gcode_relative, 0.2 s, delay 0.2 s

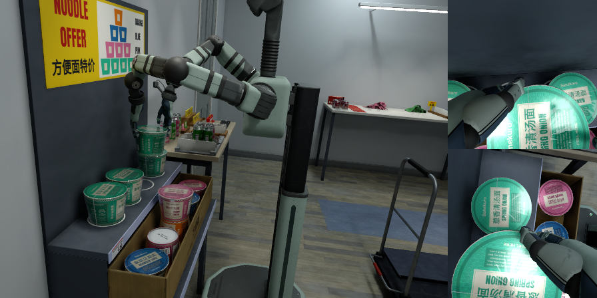R 512 40 459, 58 55 -60, -38 -47 -80, 28, tips 50 79 70, 28 115 87, 5 123 92, -18 114 90. L 527 66 469, -44 -70 -56, -56 -28 78, 23, tips 51 -79 71, 27 -110 92, 5 -119 95, -17 -110 92. Base. Camera 57 1338 773, 11 -95 -29, -99 -13 7

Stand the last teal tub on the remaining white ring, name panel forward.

T1 G91 G1 X8.8 Y13.0 Z-41.5 A0.1 B0.1 C-1.6 S24.5
T2 G91 G1 X10.9 Y13.2 Z-41.6 A-0.2 B0.0 C-1.3 S7.8
